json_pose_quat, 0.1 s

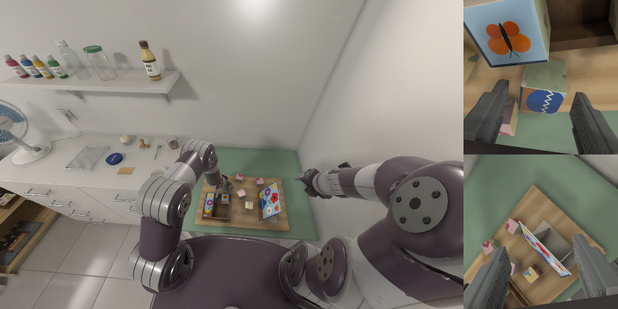R 353 -258 341, 49 0 -87, -55 -77 -31, 66. L 483 79 55, 42 -17 -89, 36 93 0, 66. Base. Camera 20 6 874, 65 5 -75, 8 -100 0
{"right": {"position": [0.353, -0.258, 0.341], "rotation": [0.084, -0.911, 0.326, -0.238], "gripper": 0.066}, "left": {"position": [0.483, 0.079, 0.055], "rotation": [0.228, 0.179, 0.956, -0.044], "gripper": 0.066}, "base": [0.000, 0.000, 0.000]}

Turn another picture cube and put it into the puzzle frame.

{"right": {"position": [0.352, -0.258, 0.341]}, "left": {"position": [0.484, 0.078, 0.052], "rotation": [0.230, 0.179, 0.956, -0.044]}}
